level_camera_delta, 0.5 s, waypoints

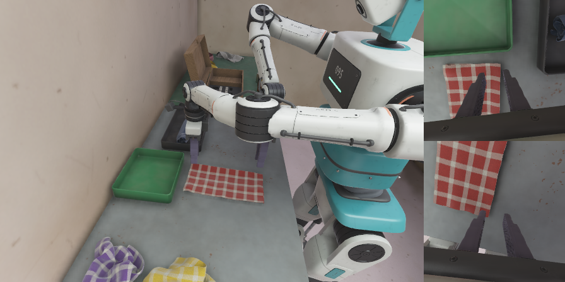R 199 562 669, -1 100 -6, 4 6 100, 34. L -39 562 679, 0 100 0, 4 0 100, 35. Base. Camera 624, 2 58 81, 100 -4 0

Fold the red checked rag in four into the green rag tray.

R481491516506465501510 L515491447500465500510 B500500500
